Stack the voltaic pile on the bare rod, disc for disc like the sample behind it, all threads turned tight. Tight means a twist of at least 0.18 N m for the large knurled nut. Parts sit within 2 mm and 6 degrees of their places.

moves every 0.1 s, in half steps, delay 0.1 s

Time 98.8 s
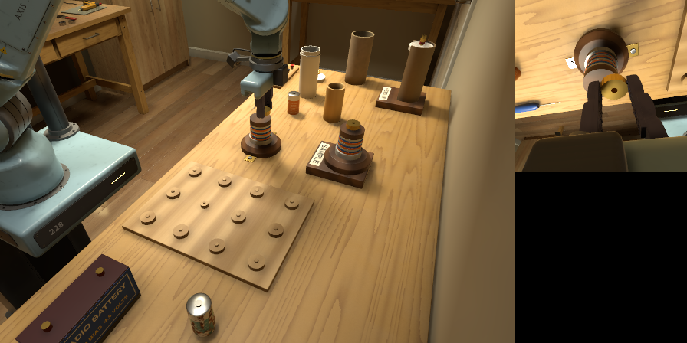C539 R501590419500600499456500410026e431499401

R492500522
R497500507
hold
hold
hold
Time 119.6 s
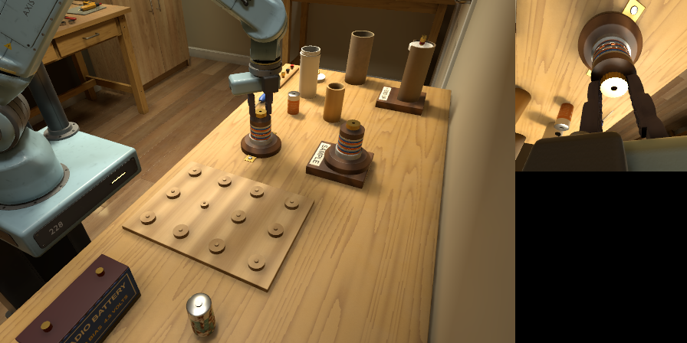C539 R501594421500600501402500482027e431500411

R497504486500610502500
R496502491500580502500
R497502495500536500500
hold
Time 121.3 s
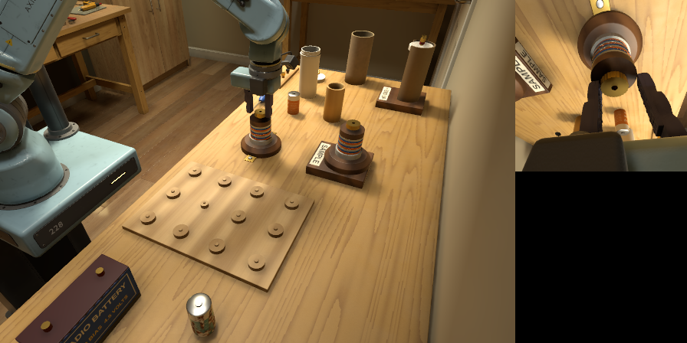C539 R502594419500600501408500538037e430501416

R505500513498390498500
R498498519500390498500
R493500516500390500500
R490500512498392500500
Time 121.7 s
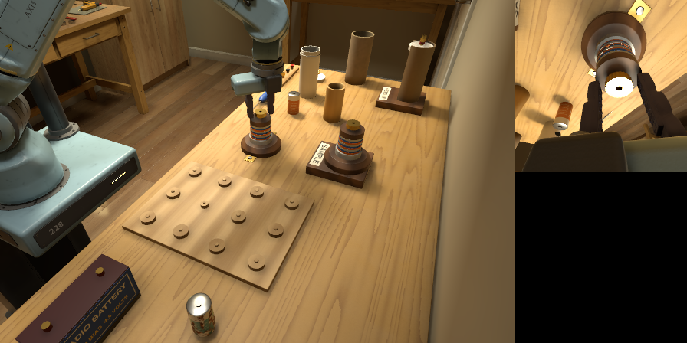C539 R502595422500600501409501459037e432501410

R488500513498390498500
R486500509500390498500
R485500505500392500500
R484500503498390500500
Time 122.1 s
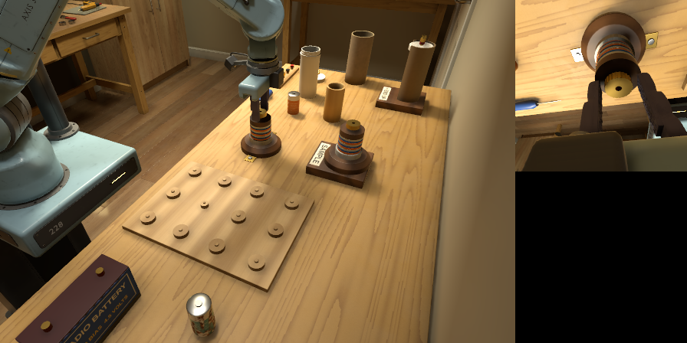C539 R499595424500600500468500405037e432500404

R484500501498392498500
R485498497500392498500
R486500493500390500500
R488500490498392500500
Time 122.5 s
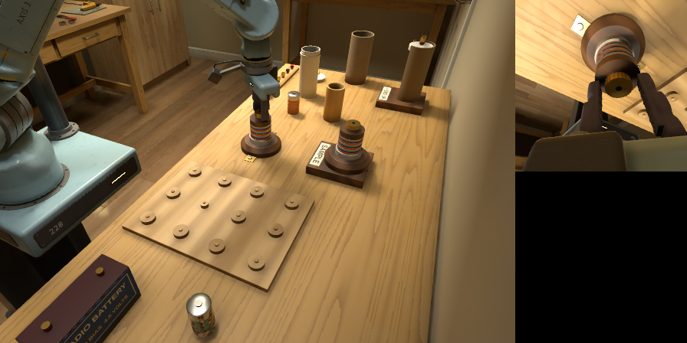C539 R496595424500600500547500412037e432499398

R487502488498392500500
R491500486500390500500
R494500483500390500500
R499500484500392498500
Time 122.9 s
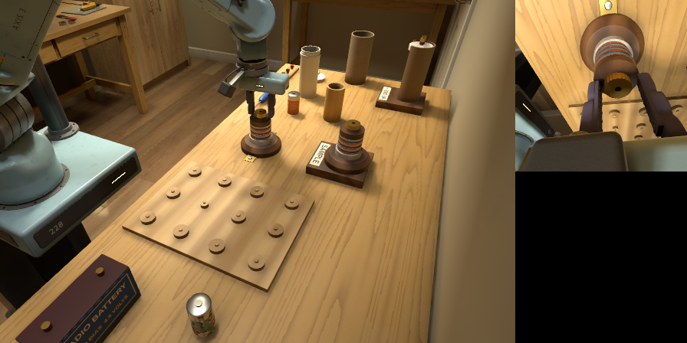C539 R494595421499600500597501474037e433499390

R501500484500390498500
R507500486498394500500
R512500489498398500487
R511500496500430500500
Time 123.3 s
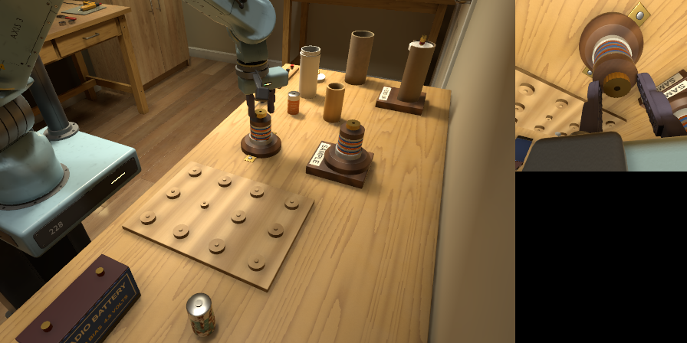C539 R495595418500600499586500552037e434501382

R503500497500472500500
hold
R500500500500500500494
hold
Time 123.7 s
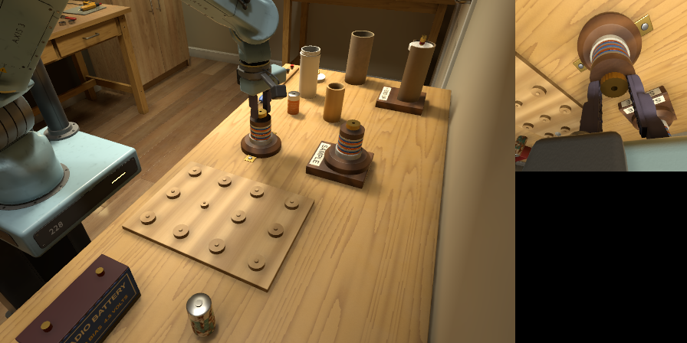C539 R496595418500600499572500569027e435502379

R500500502500504500500
R497500505500538500500
R496502509502580500500
R496502511502604500500
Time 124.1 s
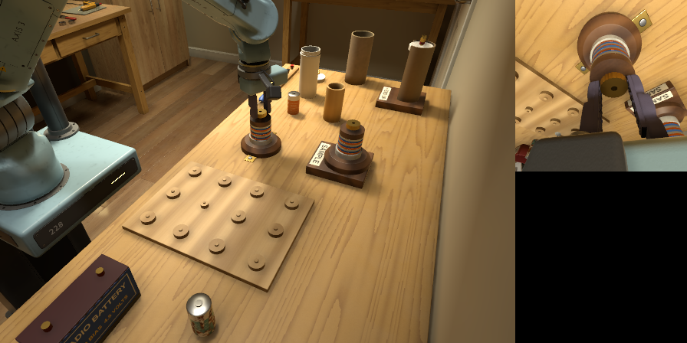C539 R495595418500600499584500553027e435502381

R499502513502608500500
R501502514500608500500
R503502514500610502500
R507502513502608502500
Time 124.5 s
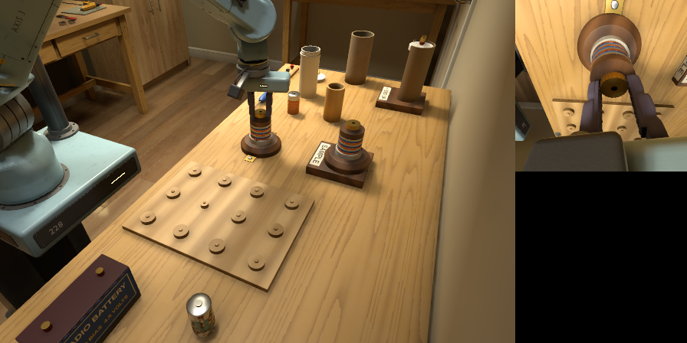C539 R495595421500600499597500476027e433499388

R508502510502608500500
R510502510500610500500
R512502508500610502500
R513502505502610500500
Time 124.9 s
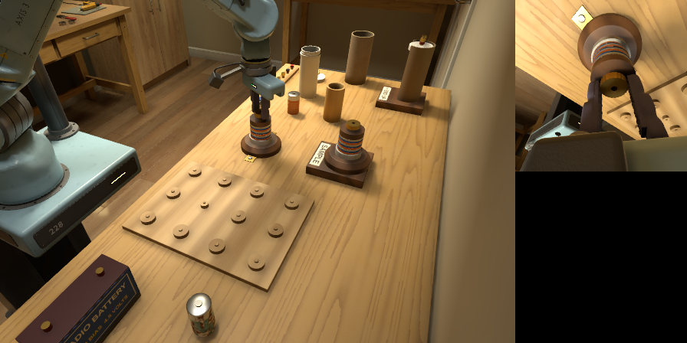C539 R496595423499600500549500413027e432499396

R513502503502608500500
R514502499502610502500
R514502497502610502500
R513502495502608500500e503504522
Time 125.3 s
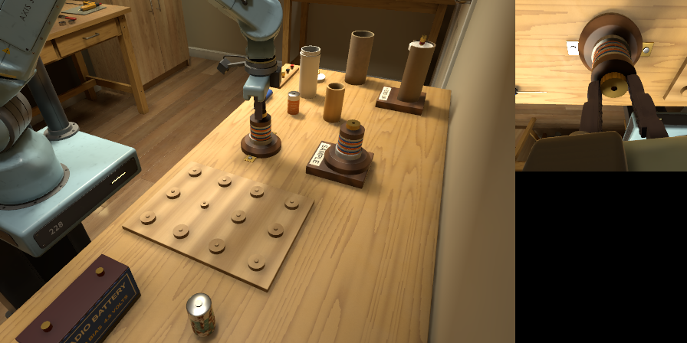C539 R499595423500600500470500405027e432499403

R511502494500610500500
R510502490502610502500
R508502488502610502500
R504502489500608500500
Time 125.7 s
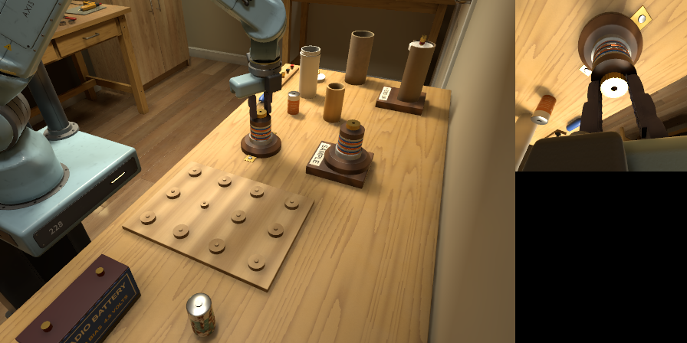C539 R501595422500600501410500457027e432500408

R501502487500608500500
R499504488500610502500
R497504488500606502500
R498504492500572500500
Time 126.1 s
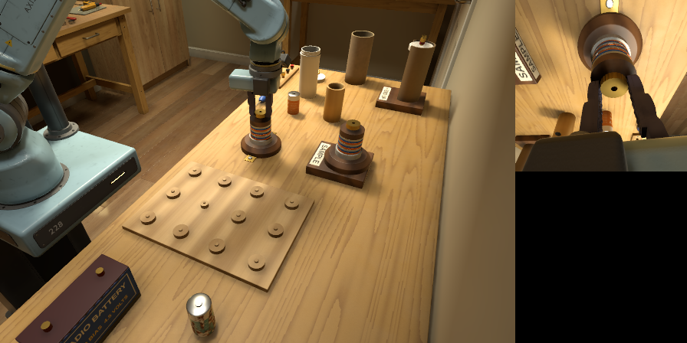C539 R501595419500600500407500536027e431501415

R499502496500532500500
hold
hold
R500502500500498500510
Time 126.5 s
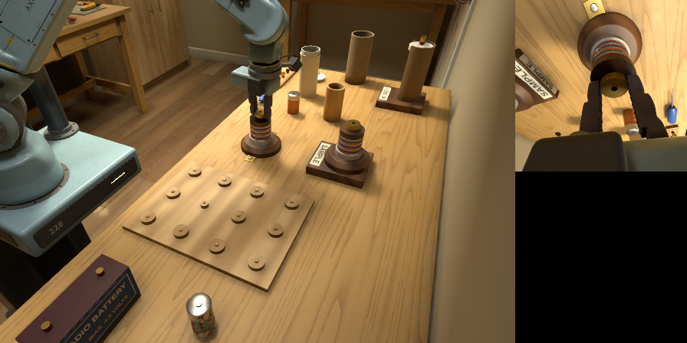C539 R501595418500600500418500557027e430501418

hold
hold
hold
R502500502500482498500
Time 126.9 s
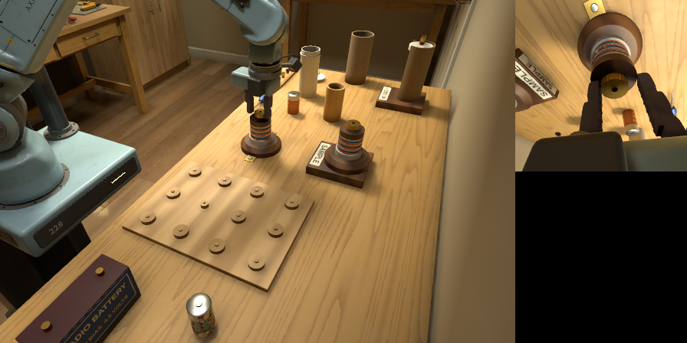C539 R501595418500600500417500556037e430501418

R508500507500440498500
R510500510500406500500
R507500513500392500500
R499500516500392500500
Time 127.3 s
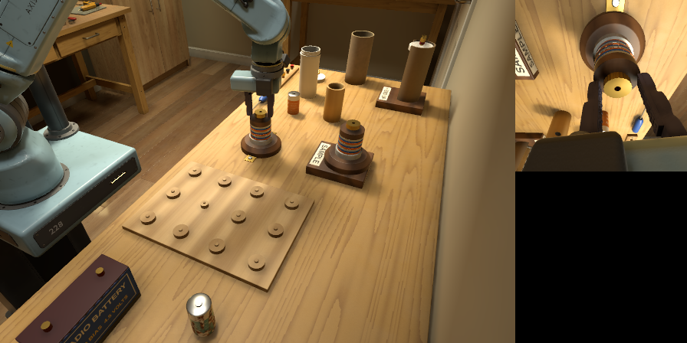C539 R502595420500600500401500510037e432501414

R495498515500392498500
R495500513498390498500
R490500512498390498500
R488500513500392500500
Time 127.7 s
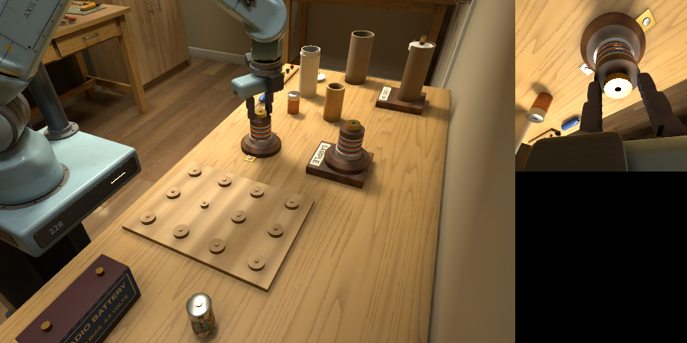C539 R501595423500600500425500434037e433501408

R486498509500392500500
R485500505500392498500
R484500501500390498500
R483500497498390500500
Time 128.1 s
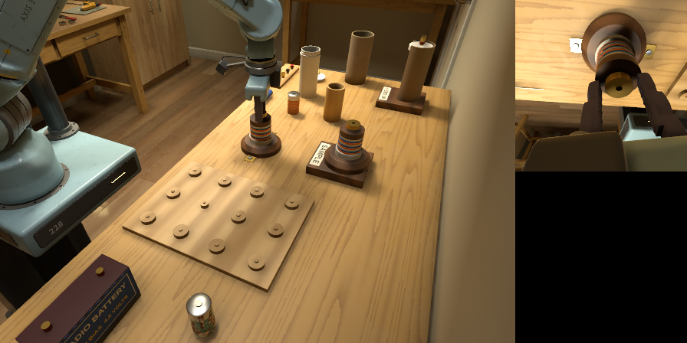C539 R498595425500600501497501400037e433499402

R485500495498394500500
R486500493500390498500
R487500488500390498500
R489500488498392500500
